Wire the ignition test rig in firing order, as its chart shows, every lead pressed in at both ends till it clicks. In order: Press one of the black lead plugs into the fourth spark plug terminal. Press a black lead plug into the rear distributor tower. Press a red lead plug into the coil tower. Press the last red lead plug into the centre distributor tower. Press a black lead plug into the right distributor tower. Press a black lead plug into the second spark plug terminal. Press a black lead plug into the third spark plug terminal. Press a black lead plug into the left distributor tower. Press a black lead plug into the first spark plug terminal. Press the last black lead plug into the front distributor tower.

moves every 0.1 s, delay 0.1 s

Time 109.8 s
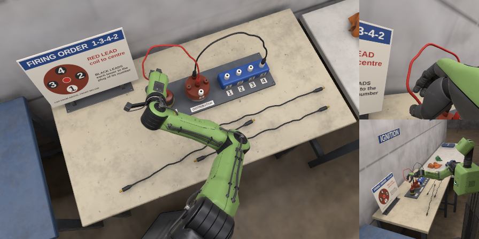C571 R469753370477589538527468591024t515528624i524566626m506567626r490540566e539749312

R499499499 B500500589
B500500589
B500500588
B500500588
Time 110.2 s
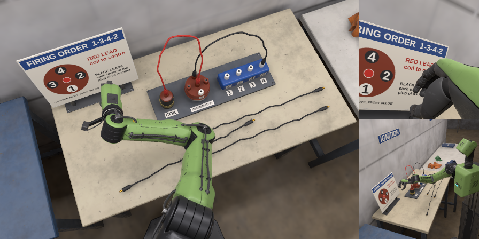C571 R429753355468589531503468595024t515528624i524566626m506567626r490540566e512749317

B500500585
B500500582
B500500578
B500500574
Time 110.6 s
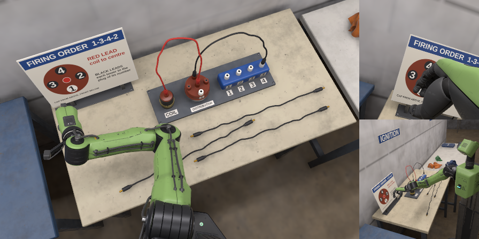C571 R395753333461589523480468593024t515528624i524566626m506567626r490540566e485749316

B500500569
B500500563
B500500558
B500500552
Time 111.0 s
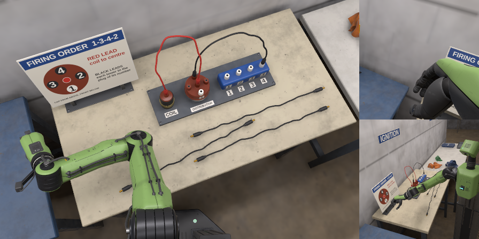C571 R372753309457589515462468587024t515528624i524566626m506567626r490540566e463749310

R501500500 B500500545
B500500537
B500500530
B500500523
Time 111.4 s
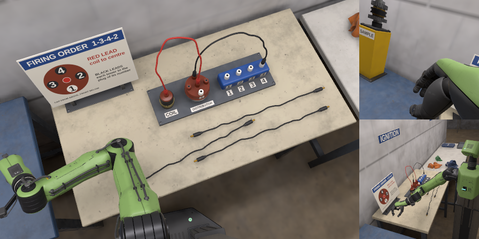C571 R360753290456589509451468581024t515528624i524566626m506567626r490540566e450749304

R500500501 B500500515
hold
B497500500
B490500496
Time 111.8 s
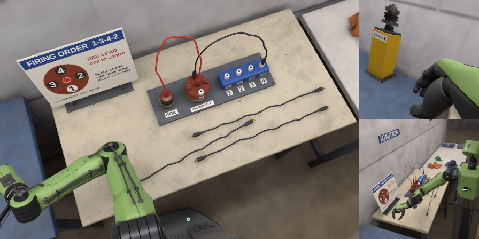C571 R356753283455589507447467578024t515528624i524566626m506567626r490540566e445749301

B481500492
B472500488
B464501484
B457501481
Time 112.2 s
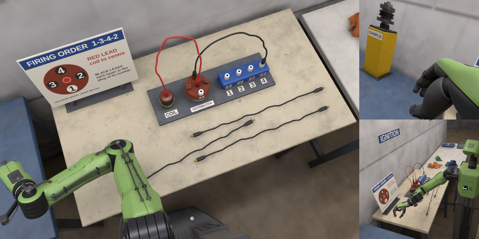C571 R363753288456589508449468579024t515528624i524566626m506567626r490540566e454749304

B450501479
R502500500 B443501477
B437502474
B433502472
